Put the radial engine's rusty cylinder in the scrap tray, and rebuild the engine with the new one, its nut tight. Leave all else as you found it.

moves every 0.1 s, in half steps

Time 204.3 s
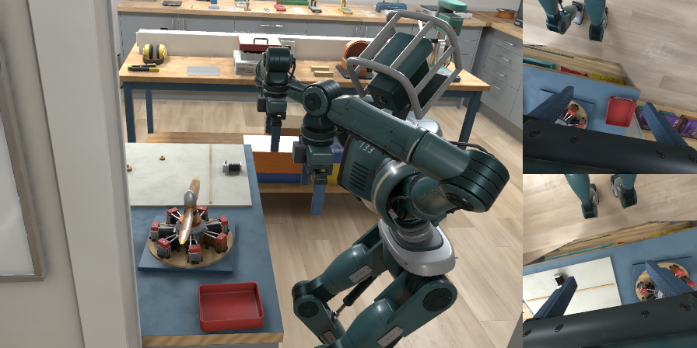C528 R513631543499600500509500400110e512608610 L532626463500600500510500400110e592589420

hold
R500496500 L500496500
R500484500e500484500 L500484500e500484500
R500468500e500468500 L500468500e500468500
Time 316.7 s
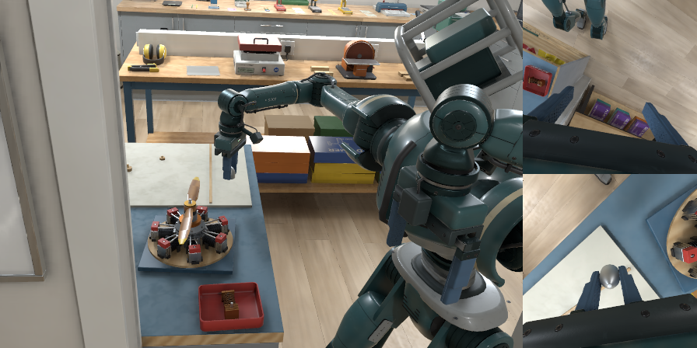C528 R486660549499600500467500405029e549610590 L558599375499600500535501406110e627563348

R474416435499452498500
R464434415500448500500e420474461
R459450404500444500500e415464452
R457460398500442500500e412462442
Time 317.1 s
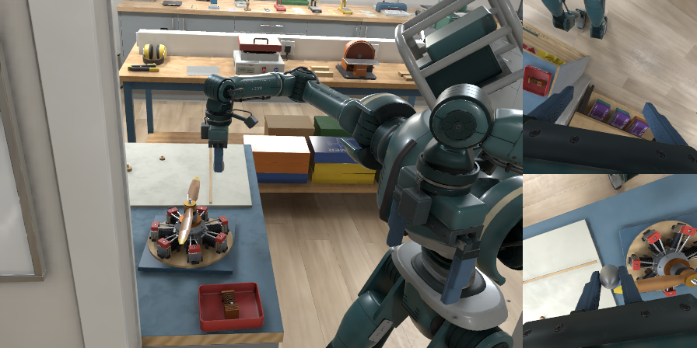C528 R478646529500600500508500400029e533604582 L558599375499600500535500406110e627562348

R457464396500442500500
R459470395500442500500
R459476395498446501500
R458494400499452502500
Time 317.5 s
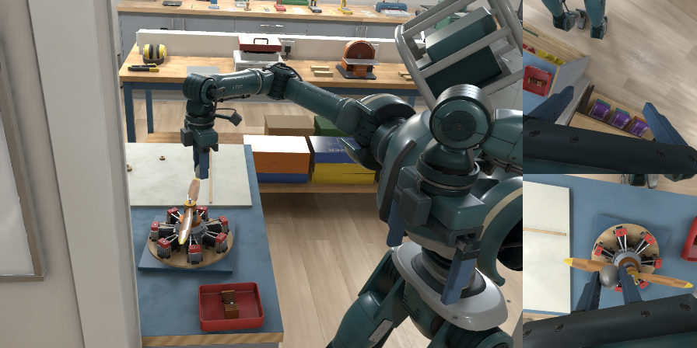C528 R469640506501600500548500412029e516598567 L558599375499600500535500406110e627562348

R463516409499458502500
R476534440498470501500
R490542474500482500500e486506479
R496528495
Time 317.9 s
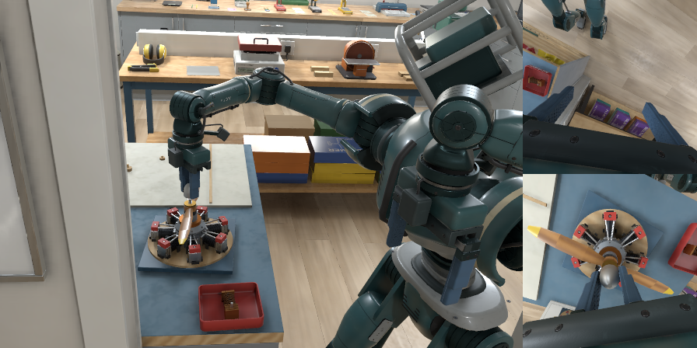C528 R465647495500600500565500424029e508598556 L558599375499600500535500406110e627562348

hold
R500500500498500501500
R500500500
R500500500500500500500
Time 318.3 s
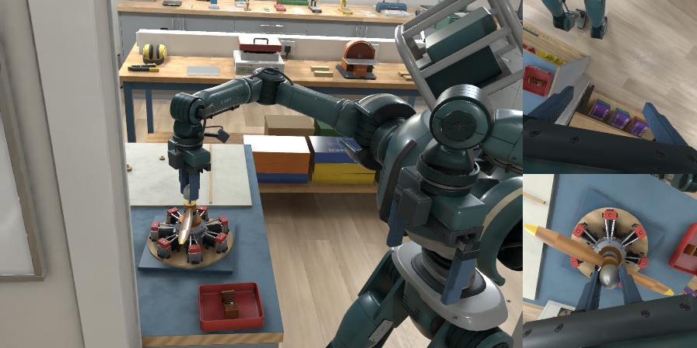C528 R465648495500600500565500424029e508598556 L558599375499600500535500406110e627562348

R500500500
R501506502
R502510501
R502512501
R500512500
